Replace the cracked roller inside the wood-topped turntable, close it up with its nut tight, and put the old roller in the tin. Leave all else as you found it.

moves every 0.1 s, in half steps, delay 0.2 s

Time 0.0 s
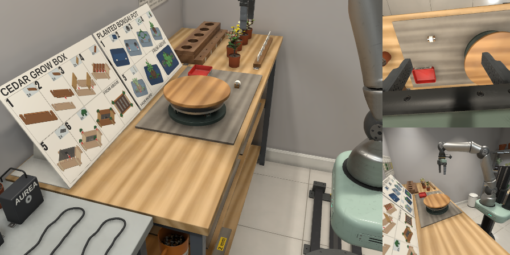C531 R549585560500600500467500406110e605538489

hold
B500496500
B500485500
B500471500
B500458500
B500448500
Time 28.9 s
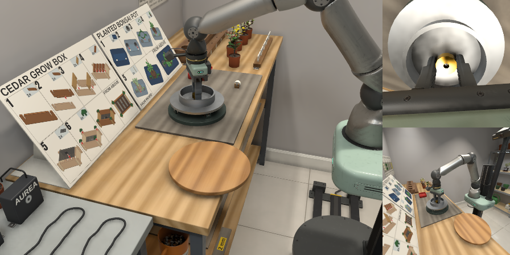C531 R506639530500600500479500598030e589550508

R500500500500476500500
R500500500500452500500
R500500500500426500500
R500500500500404500500
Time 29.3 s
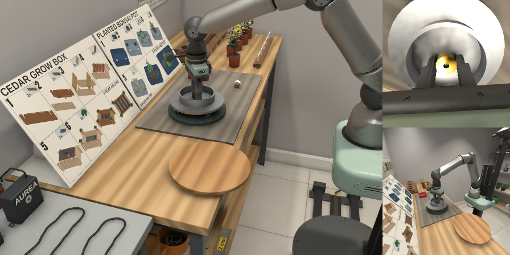C531 R506639530500600500462500592030e589550509

R500500500500394500500
R500500500500392500500
R500500500500392500500
R500500500500392500500
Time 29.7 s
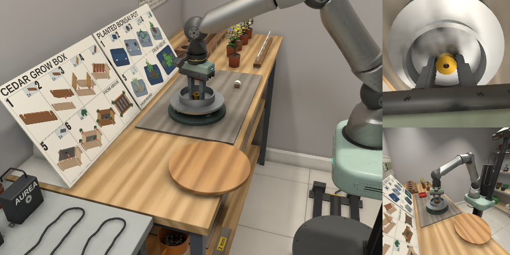C531 R506639530500600500408500540030e590549514

R500500500500392500500
R500500500500392500500e503502532
R500500500499392498500
R500500500500392500500
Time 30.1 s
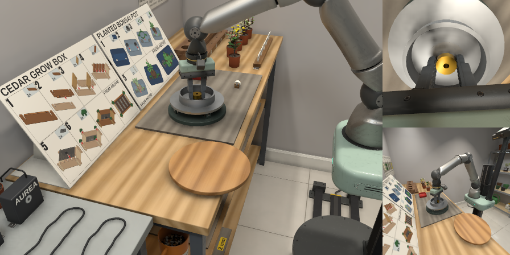C531 R506639530500600500409500460030e591549520

R500500500500392500500
R500500500500392500500
R500500500500392500500
R500500500500392500500
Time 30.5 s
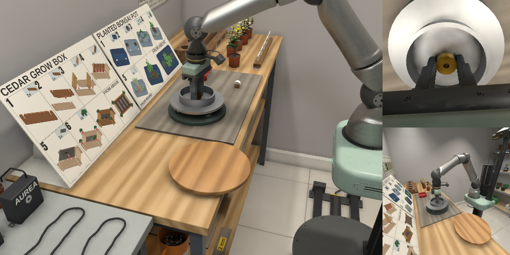C531 R506639530500600500468500405030e592550525

R500500500500392500500
R500500500500392500500
R500500500500392500500
R500500500500392500500
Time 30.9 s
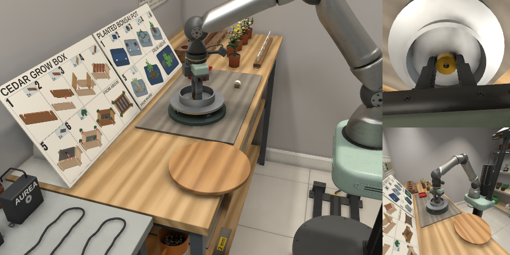C531 R506639530500600500547500412030e592551531

R499500498500394500500
R499500498500392500500e499512533
R499500498500392500500
R500500500500392500500
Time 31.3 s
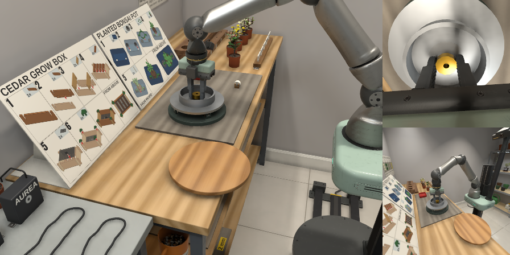C531 R506639530500600500597500475030e592553537

R500500500500392500500
R500500500500392500500
R499500498500392500500
R499500498500396500500
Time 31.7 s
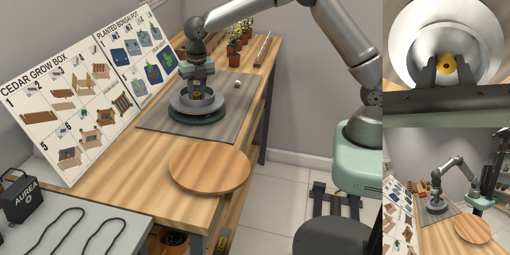C531 R506639530500600500584500554030e592556543

R500500500500414500500
R500500500500440500500e499514522
R500500500500468500500
hold
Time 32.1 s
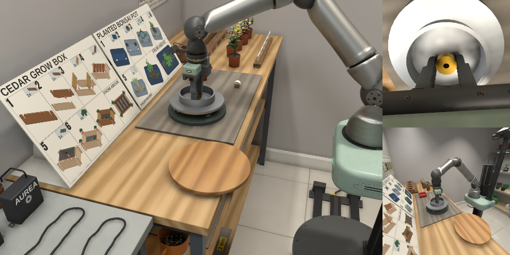C531 R506639530500600500535500594030e592559549

hold
R500500500500500500510
R500500500500500500509
hold
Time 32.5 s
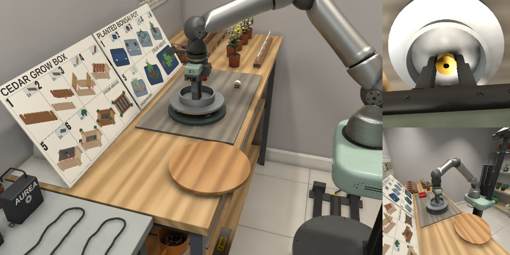C531 R506639530500600500531500595032e592560549

hold
R500500500500504500500
R500500500500522500500
R500500500500546500500
R500500500500576500500
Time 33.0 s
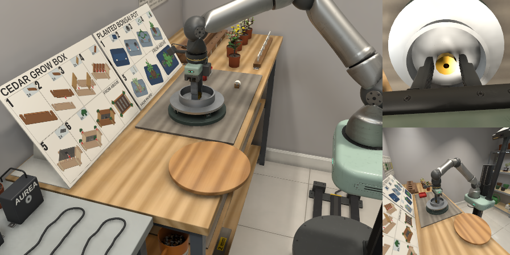C531 R506639530500600500534500594039e592559549

R499498498500598500500
R500498500500606500500
R500500500500608500500
R500500500500608500500
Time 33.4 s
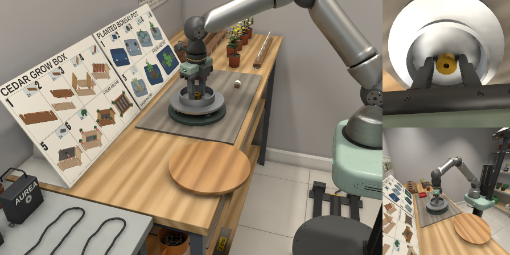C531 R506638530500600500582500557039e592556543

R500500500500608500500
R500500500500608500500
R500500500502608499500
R500500500502608499500e499494477
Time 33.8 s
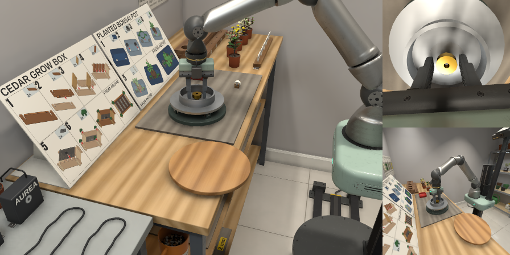C531 R506638530500600500598500479039e592553536

R500500500500606500500
R500500500500606500500
R500500500500608500500
R500500500500608500500
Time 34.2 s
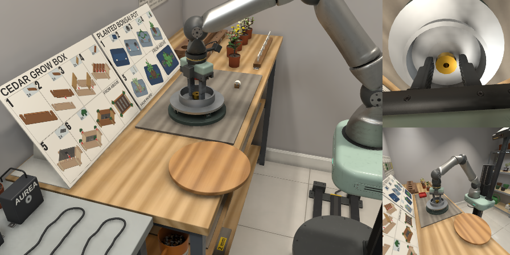C531 R506639530500600500551500414039e592551530

R500500500500608500500
R500500500500608500500
R501500502500608500500
R500500500500608500500
